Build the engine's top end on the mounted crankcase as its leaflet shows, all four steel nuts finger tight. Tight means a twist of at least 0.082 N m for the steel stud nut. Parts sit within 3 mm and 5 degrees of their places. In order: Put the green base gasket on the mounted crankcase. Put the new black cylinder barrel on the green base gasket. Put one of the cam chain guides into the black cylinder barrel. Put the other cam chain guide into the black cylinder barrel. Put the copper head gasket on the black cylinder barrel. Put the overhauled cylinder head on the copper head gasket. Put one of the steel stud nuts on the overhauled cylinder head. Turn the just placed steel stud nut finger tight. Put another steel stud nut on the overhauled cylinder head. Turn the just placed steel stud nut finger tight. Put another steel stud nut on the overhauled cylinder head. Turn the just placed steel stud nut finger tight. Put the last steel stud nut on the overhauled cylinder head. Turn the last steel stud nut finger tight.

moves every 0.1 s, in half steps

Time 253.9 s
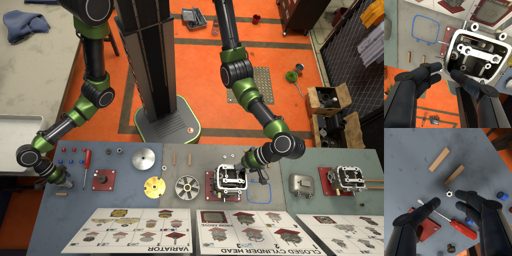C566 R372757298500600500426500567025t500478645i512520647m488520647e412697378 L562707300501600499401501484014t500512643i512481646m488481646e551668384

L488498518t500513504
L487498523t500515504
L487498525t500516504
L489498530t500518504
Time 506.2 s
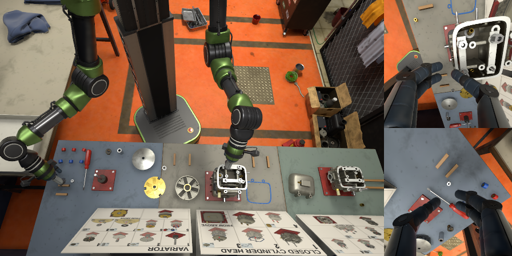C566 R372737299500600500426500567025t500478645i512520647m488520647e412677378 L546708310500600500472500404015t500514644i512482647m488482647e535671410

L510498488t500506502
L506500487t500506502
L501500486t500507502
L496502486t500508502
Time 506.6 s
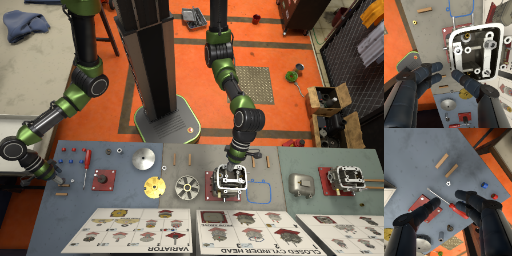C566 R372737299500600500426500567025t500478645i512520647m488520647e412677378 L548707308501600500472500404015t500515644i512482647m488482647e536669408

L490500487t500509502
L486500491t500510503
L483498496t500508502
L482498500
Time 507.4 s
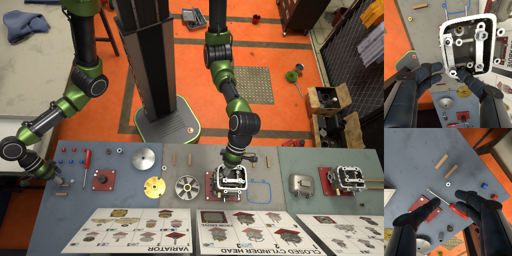C566 R371737299500600500426500568025t500478645i512520647m488520647e412677378 L544707305501600500472500404025t500524647i512482647m488482647e535668405

Lt500495499
L498498499t500496499
hold
hold
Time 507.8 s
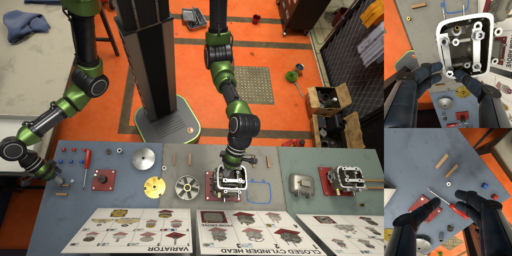C566 R371737299500600500426500567025t500478645i512520647m488520647e412677378 L543708304500600500472500404020t500520646i512482647m488482647e535668405

hold
L495500503
L492500501500498500500
L492500501
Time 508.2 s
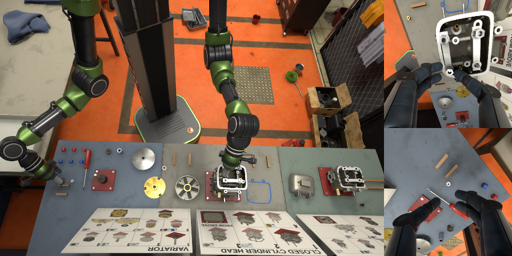C566 R371737299500600500426500567025t500478645i512520647m488520647e412677378 L542708304500600500472500404020t500519646i512482647m488482647e534668405

L496498502
hold
hold
Lt500495500i500505500m500504500
Lt500494500m500505500
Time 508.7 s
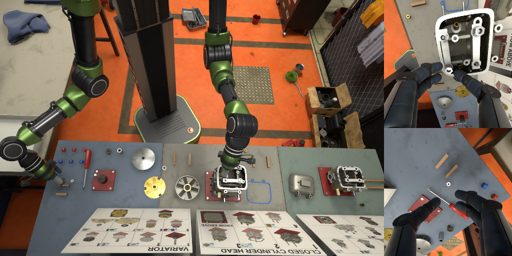C566 R371737299500600500426500567025t500478645i512520647m488520647e412677378 L542708303501600500473500404018t500518646i512483647m488482647e534668405

Lt500494500i500506500m500505500
Lt500494500i500506500m500505500
Lt500496500i500506500m500505500
Lt500500499i500506500m500505500
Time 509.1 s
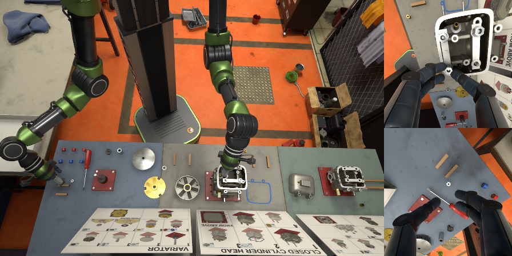C566 R371737299500600500426500567025t500478645i512520647m488520647e412677378 L542708303501600500473500404007t500513646i512489647m488488647e534668405

Li500501499m500506500
L502498504499504502500t500500499m500506500
L502498504499516502500t500493498i500506498m500503499
L502498504500530500500t500486495i500512496m500507496
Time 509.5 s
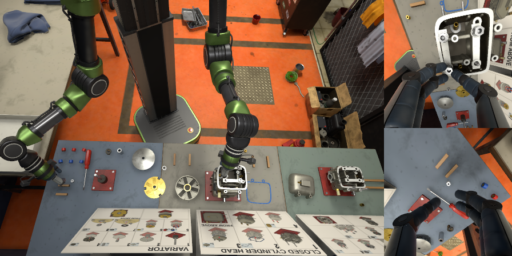C566 R371737299500600500426500567025t500478645i512520647m488520647e412677378 L542708303500600500470500405004t500513646i512490647m488495647e534668405

L502498504500542500500t500483493i500515495m500508495
L503498505500542500500t500487494i500513495m500505497
L503500505502530501500t500489495i500513495m500504498
L503500505502516501500t500487493i500515493m500505497
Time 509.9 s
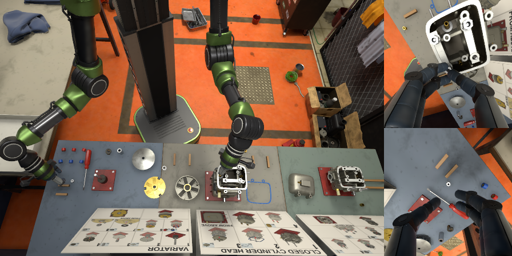C566 R371737299500600500426500567025t500478645i512520647m488520647e412677378 L542707304500600500449500414000t500508644i512492647m488499644e536667403

Lt500485492i500516492m500507496
Lt500483491i500519491m500508496
hold
Li500520490
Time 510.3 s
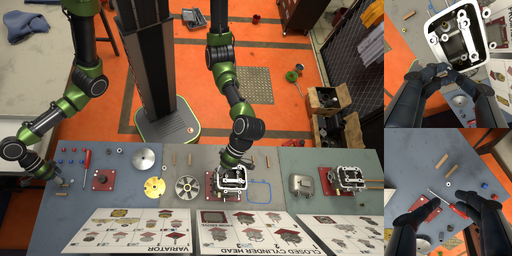C566 R371737299500600500426500567025t500478645i512520647m488520647e412677378 L542707303500600500447500415000t500508644i512490648m488501643e536666402

L503502505500508500500t500484492m500506497
L505506507500522500500
L505508507500528500500i500520490
hold
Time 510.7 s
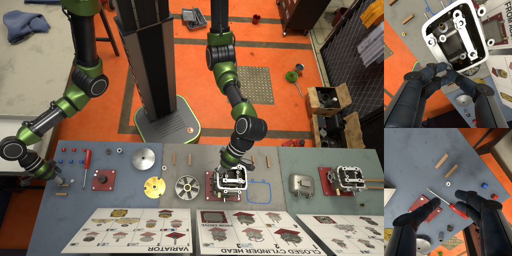C566 R371737299500600500426500567025t500478645i512520647m488520647e413677378 L542707303500600499439500421000t500506642i512490648m488501643e537666401

hold
hold
hold
L503510505503516500500
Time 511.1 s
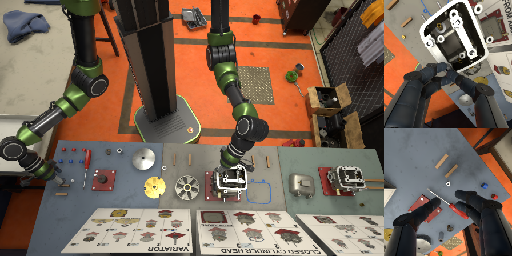C566 R371737299500600500426500567025t500478645i512520647m488520647e412677378 L542707303500600499436499423000t500506642i512490648m488501643e537665401

L505510507503530500500
L505510507503528500500
hold
hold
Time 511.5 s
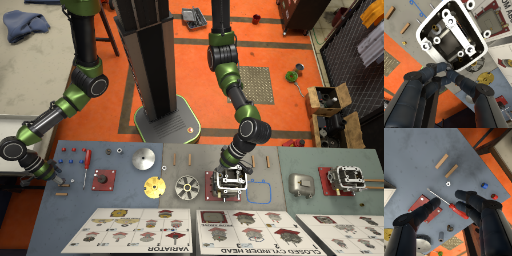C566 R371737299500600500426500567025t500478645i512520647m488520647e412677378 L542707304500600500426500433000t500506642i512490648m488501643e538664399

L502510507
L502510507500500500500
hold
hold
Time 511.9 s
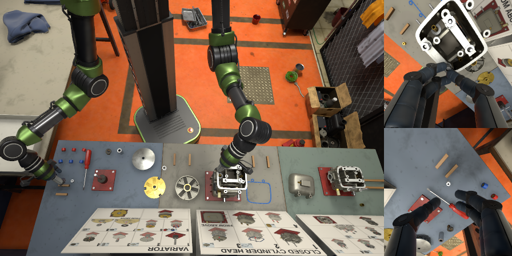C566 R371737299500600500426500567025t500478645i512520647m488520647e412677378 L542707304499600499426499433000t500506642i512490648m488501643e538664399

hold
L503510505501516498500
L505510507501528498500
L505510507503526500500
